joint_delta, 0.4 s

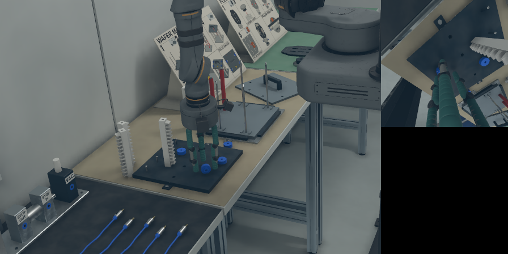R joints 15 -61 62 119 -87 5 37, 433 155 25, 4 -7 -100, 100 7 4, 46. Torso joints 936. Base. Camera -254 1369 841, 46 -77 -45, -88 -46 -10

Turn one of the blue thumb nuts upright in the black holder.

R565517512475487388486500
